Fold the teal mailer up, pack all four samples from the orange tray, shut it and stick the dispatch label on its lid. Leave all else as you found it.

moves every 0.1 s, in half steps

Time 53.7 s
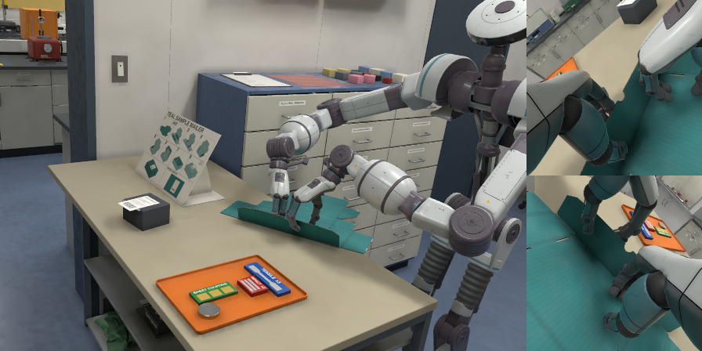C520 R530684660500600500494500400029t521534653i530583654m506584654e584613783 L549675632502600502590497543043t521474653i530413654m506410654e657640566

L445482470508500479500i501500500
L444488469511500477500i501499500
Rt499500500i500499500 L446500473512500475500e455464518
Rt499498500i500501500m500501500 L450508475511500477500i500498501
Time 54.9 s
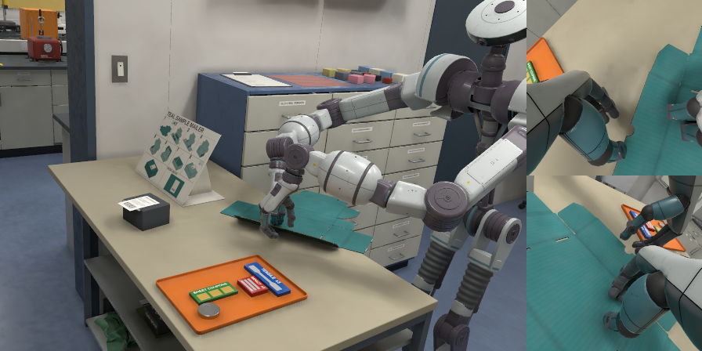C520 R530684660500600500494500400027t522534653i530580654m506583654e584612783 L531676622533593516584463540044t521474653i530410655m506410654e639628575

L498502499
Ri500503500 L497502498
hold
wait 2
Lt500497500i500504500m500503500
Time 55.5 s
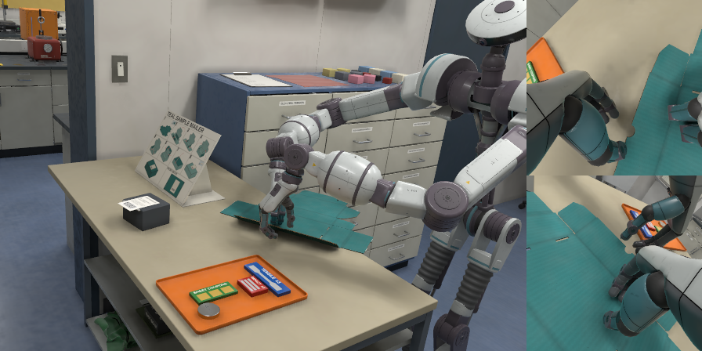C520 R530684660500600500493500400027t522535653i530582654m506583654e584612783 L530676622533593516584463540044t521474653i530410655m506410654e639628575

Lt500495500i500506500m500505500
Li500506500m500505500
Lt500496500i500506500m500505500
Lt500497500i500506500m500505500
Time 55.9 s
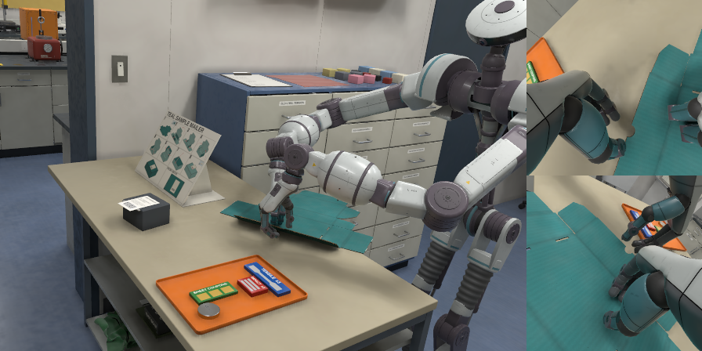C520 R530684660500600501493501400027t522535653i530582654m506583654e584612783 L530676622533593516584463540033t521469653i530417655m506415654e639628575

Lt500497500i500506500m500505500
Lt500496500i500506500m500505500
Lt500496500i500506500m500505500
Lt500496500i500506500m500505500
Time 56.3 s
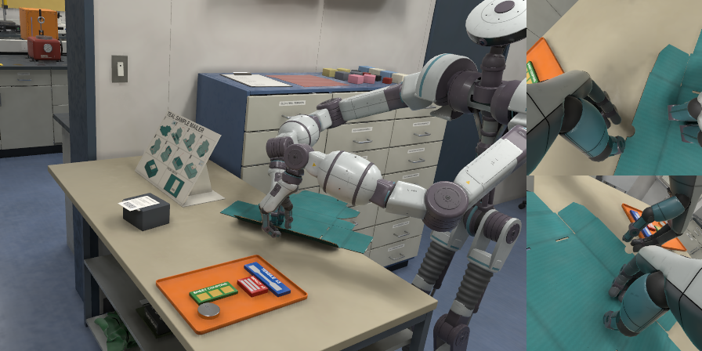C520 R530684660500600501493501400027t522535653i530582654m506583654e584612783 L530676622533593516584463540022t522465653i530425655m506422655e639628575

Lt500496500i500506500m500505500
Lt500496500i500506500m500505500
Lt500496500i500507500m500505500
Lt500495500m500505500
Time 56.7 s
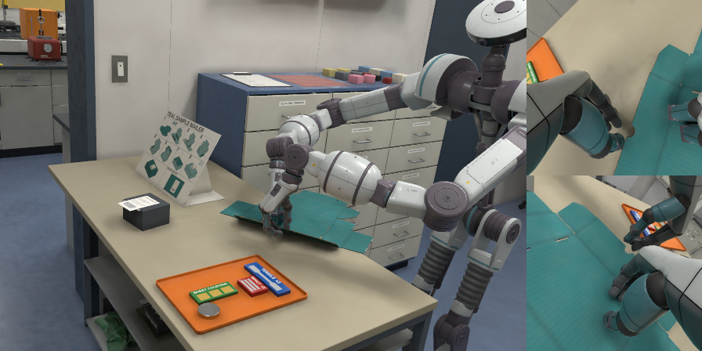C520 R530684660500600501493501400027t522535653i530582654m506583654e584612783 L530676622533593516584463540010t522461653i530432655m506428655e639628575

Lt500495500i500504499m500505500
Lt500495500m500505500
Lt500495500m500505500
R500496500 Lt499495500m500503500
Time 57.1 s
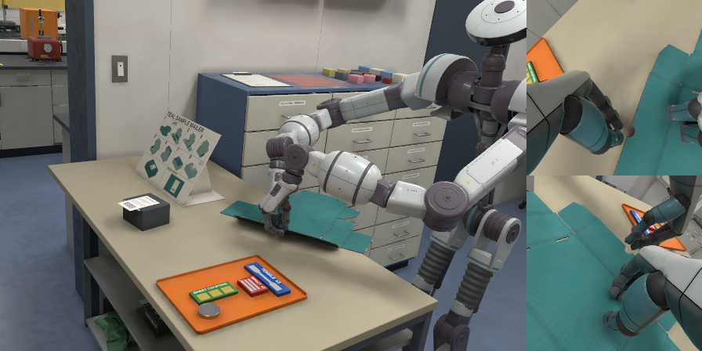C520 R530684660500600501493501400027t522535653i530582654m506583654e584612783 L530676622533593516584463540000t522455653i530436654m506434655e639628575

R499478502 Lt499495500
R495458504t500498500 Lt500495500
R494442506i500500501 Lt501492497i500506498m500503498
R492438509 Lt502480492i499514494m500507496
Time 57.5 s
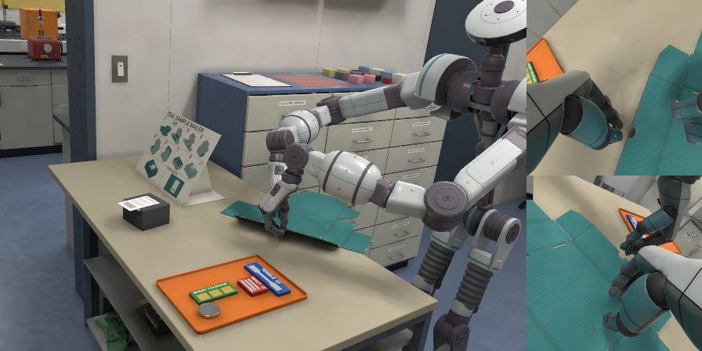C520 R529676661500600500494500400030t521533653i530583654m506583654e583609784 L530676621533593516584463540000t521450653i530435655m506436654e639628575

R488434512 Lt501486495i500510496m500504498
R487440511 Lt501494498i500505498m501500500
R488454509 Lt501500500i501501500m500498502
R494474506 Lm500498501
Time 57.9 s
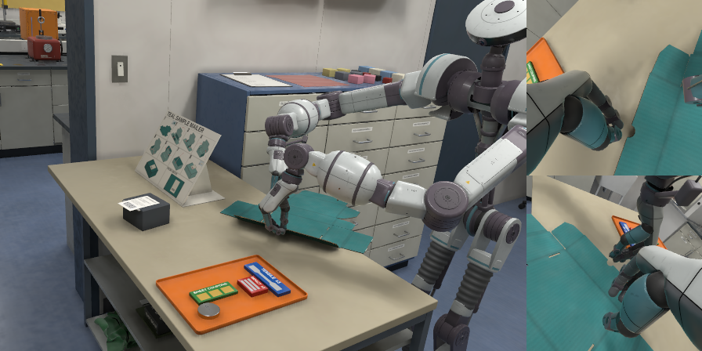C520 R527664663500600500494500400030t521533653i530583655m506583654e583604786 L530676622533593516584463540000t521449653i530436655m506438654e639628575

hold
R500498500
hold
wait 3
L503500499
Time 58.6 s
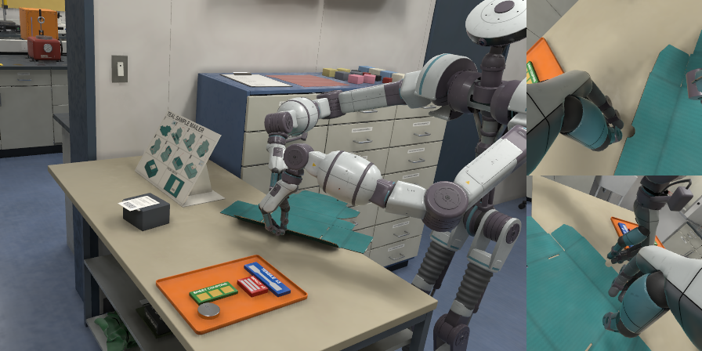C520 R527662663500600500494500400030t521533653i530583655m506583654e582604786 L530676622533593516584463540000t521450653i531435655m506437654e639628575

hold
hold
hold
R500522500500498500500 L497482498
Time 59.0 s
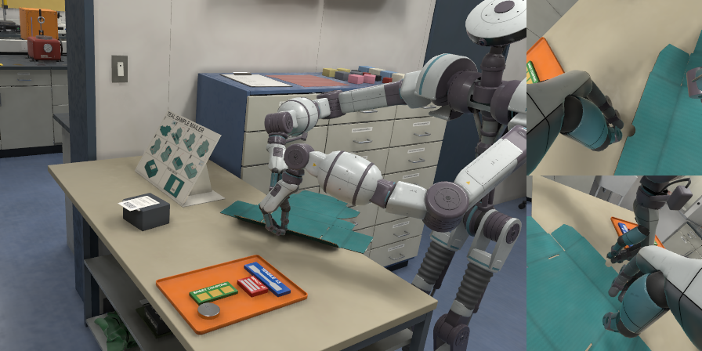C520 R527663663500600500494500400030t521533653i530583655m506583654e582604786 L530676621533593516584463540000t521450653i531435655m506437654e639628575

R503544499498494499500 L497466494501498498500t500504500i500495500m500493501
R503562499498492499500 L504468493502492497500t500515501i500480502m500484501
R502568501499494502500 L515484495504484493500t500523501i500479501m500480501
R502564501e504518493 L526492499508470486500i499481499m500484499e501500494
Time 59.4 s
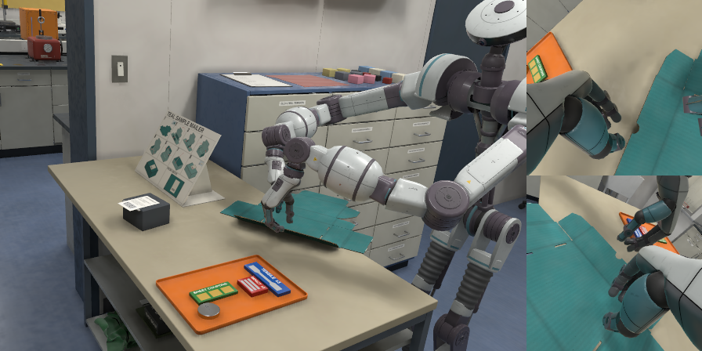C520 R527676663500600499498499400030t521533653i530583655m506583654e583609785 L532671620535591522578459546029t521467654i531417656m506419655e639627574

R501550498 L533494503511458481500m500487499e499488486
R500536500500500500500 L529496506510460483500m500493500e499482481
R502528501 L522500506508470486500i500498500e498482483
R500522500 L512502503505484491500e499488490
